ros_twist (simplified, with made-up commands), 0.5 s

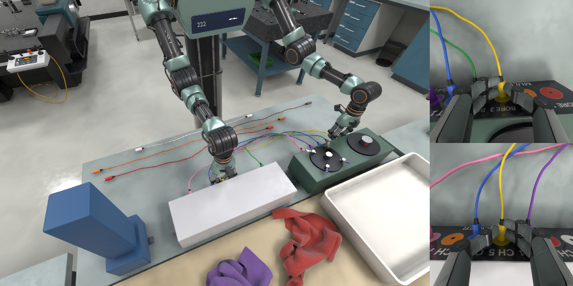R 592 -184 909, 1 0 -100, -7 100 0, 6, tips 0 -11 144, 12 11 146, -12 11 146. L 594 372 910, 1 0 -100, 13 99 0, 4, tips 0 12 144, 12 -10 146, -12 -10 145. Base. Camera 933 -335 1571, -61 22 -76, 38 93 -3

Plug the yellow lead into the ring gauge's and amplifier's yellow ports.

right_twist: {linear: {x: -0.001, y: 0.000, z: 0.001}, angular: {x: 0.00, y: 0.00, z: 0.00}}
right_gripper: {position: 0.010}
right_thumb: {thumb_x: 0.000, thumb_y: -0.057, thumb_z: 0.031}
right_index: {index_x: 0.000, index_y: 0.046, index_z: 0.021}
right_middle: {middle_x: 0.000, middle_y: 0.045, middle_z: 0.020}
left_twist: {linear: {x: -0.001, y: 0.000, z: 0.000}, angular: {x: 0.00, y: 0.00, z: 0.00}}
left_gripper: {position: 0.008}
left_thumb: {thumb_x: 0.000, thumb_y: 0.054, thumb_z: 0.029}
left_index: {index_x: 0.000, index_y: -0.044, index_z: 0.020}
left_middle: {middle_x: 0.000, middle_y: -0.044, middle_z: 0.020}
cmd_vel: {linear: {x: -0.001, y: 0.000}, angular: {z: 0.000}}
